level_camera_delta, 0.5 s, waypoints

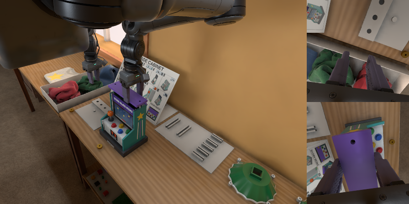R -56 465 651, 0 100 0, -72 0 -70, 59. L -308 587 966, 0 100 0, -59 0 -81, 33. Base. Camera 728, 3 60 80, 100 -6 0

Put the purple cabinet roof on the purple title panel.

R500503499500500500490 L500500500 B500500500
